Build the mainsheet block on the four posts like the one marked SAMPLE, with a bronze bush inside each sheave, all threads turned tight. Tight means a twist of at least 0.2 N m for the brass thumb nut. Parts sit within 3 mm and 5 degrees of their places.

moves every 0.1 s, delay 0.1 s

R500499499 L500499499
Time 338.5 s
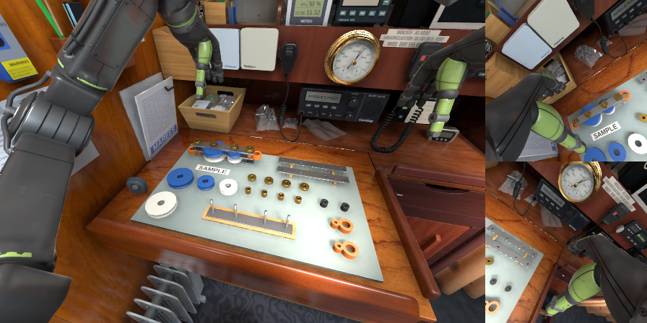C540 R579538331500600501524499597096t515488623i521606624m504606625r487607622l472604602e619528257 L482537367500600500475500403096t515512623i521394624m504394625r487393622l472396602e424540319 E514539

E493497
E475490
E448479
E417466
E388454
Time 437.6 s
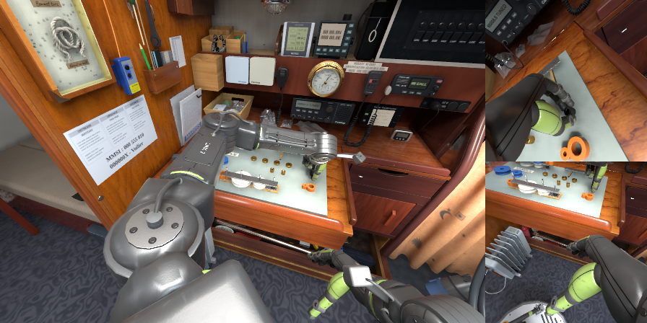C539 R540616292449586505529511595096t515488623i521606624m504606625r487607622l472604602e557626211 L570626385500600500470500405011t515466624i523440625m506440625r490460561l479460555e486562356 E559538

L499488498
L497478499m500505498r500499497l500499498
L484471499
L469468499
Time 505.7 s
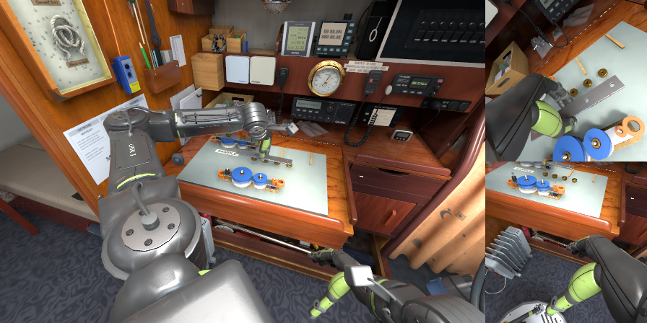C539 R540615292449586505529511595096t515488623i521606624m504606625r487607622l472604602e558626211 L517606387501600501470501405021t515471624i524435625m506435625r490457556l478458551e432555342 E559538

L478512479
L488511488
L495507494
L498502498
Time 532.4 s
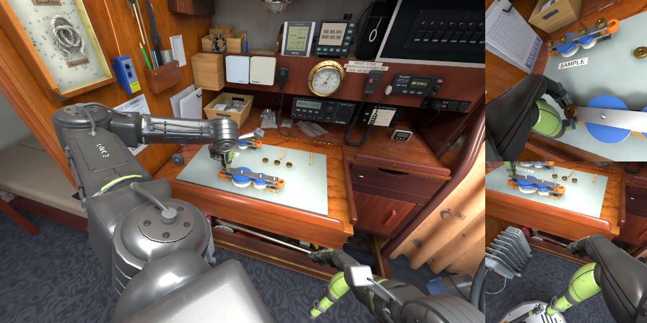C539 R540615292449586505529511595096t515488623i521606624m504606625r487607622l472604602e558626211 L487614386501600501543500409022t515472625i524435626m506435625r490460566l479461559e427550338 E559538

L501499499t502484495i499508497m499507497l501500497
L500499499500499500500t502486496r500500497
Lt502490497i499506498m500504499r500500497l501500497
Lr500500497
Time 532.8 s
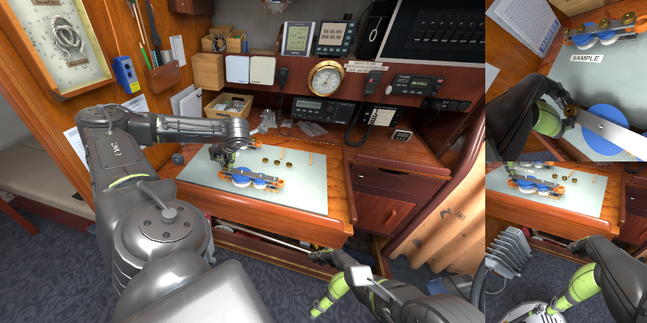C539 R540615292449586505529511595096t515488623i521606624m504606625r487607622l472604602e558626211 L487614386501600501554500416017t515469624i524436625m506437624r490460563l479461557e429551339 E559538

L500499499499504500500r500500497l500499498
L500499499499518500500m500503499r500500497l500500498e487497489
L500499500500534500500
L500499500500545500500r500499498l500499498
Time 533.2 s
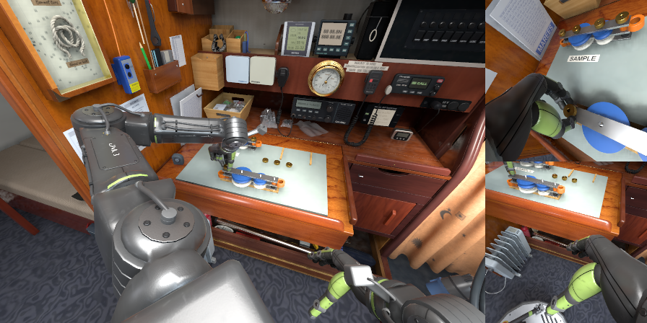C539 R540615292449586505529511595096t515488623i521606624m504606625r487607622l472604602e558626211 L487614386500600500538500407018t516470624i523436625m506438624r490460559l479461554e424549335 E559538

L500499499500550500500t500489497r500499498e474487470
L500499499500548499500t500487497i499507499m500503499
L501499499500543499500t500486496i499509498m500504498r499499499l500499499
L501499499500537500500t500486496m500505498
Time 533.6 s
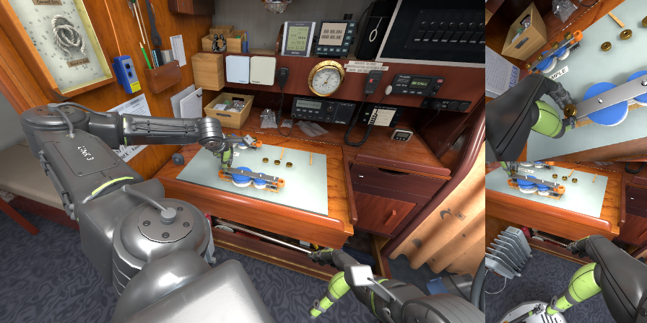C539 R540615292449586505529511595096t515488623i521606624m504606625r487607622l472604602e558626212 L487614386500600500469500405017t516469624i523436625m506437624r490459557l479459552e416544324 E559538

L501499500500532500500i499510497m500506498r500499499l500499499e496496494
L501499500500528499500t501487496r500498499
L501499500501526499500t501491498i499507498m500503499
L501499499501526500500
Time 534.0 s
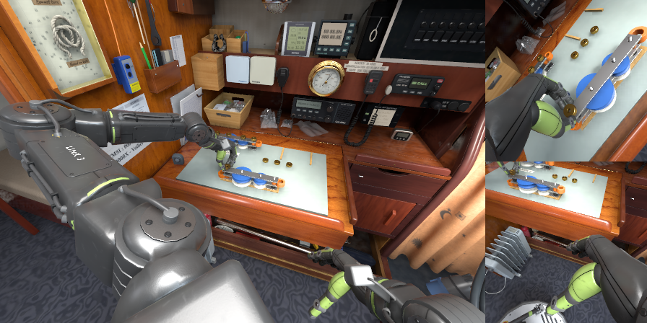C539 R540615292449586506529511595096t515488623i521606624m504606625r487607622l472604602e558626211 L487614387501600500430500428017t515469624i524437625m506438624r490458556l478458551e414543323 E559538

L501499499500527501500
L501499499500530501500
L502499499500534500500
L502499499500539500500
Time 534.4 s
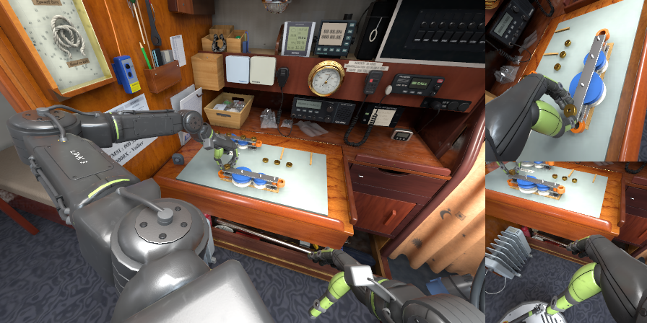C539 R540615292449586506529511595096t515488623i521606624m504606625r487607622l472604602e558626211 L487614387500600501407500463018t515469624i524436625m506437624r490457556l478458551e416550326 E559538

L502499499500544500500
L502499499500550500500
L501499499500553500500
L501499498500555500500
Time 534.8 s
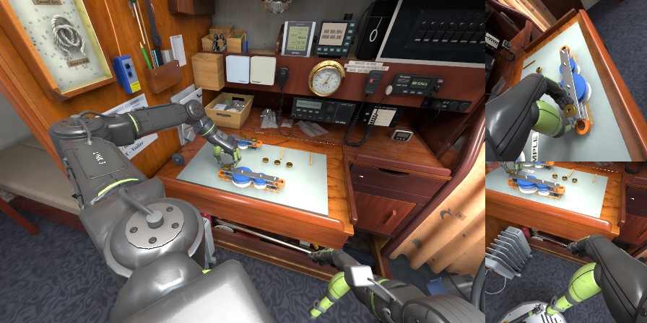C539 R540615291449586506529511595096t515488623i521606624m504606625r487607622l472604602e558626211 L487614387501600500404500529018t515470624i524437625m506437624r490457556l478458551e427555337 E559538

L501499498501553500500t501488496i499507498m500504498
L501499498501546501500t501487496
L501499498500531501500t501491498i499505499m500503499
L501498498500501501500t500498500i500501500m500501500
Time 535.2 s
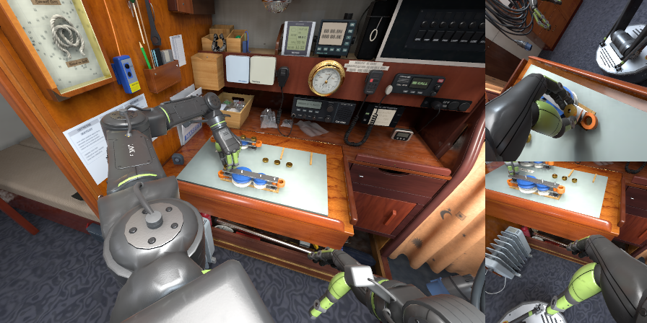C539 R540615291449586505529511595096t515488623i521606624m504606625r487607622l472604602e558626211 L488614387501600501446500584017t515470624i524437625m507438624r490457556l478458551e440556347 E559538

L500498498500473501500t500502500i500498500m500498500
L499498499500456500500t499503500i500496500m500495501
L499498499500449500500t500505500i500494500m500493501r500500501l500500501e460498472
L498498499500445500500t501504500i500495500r500500503l500502504
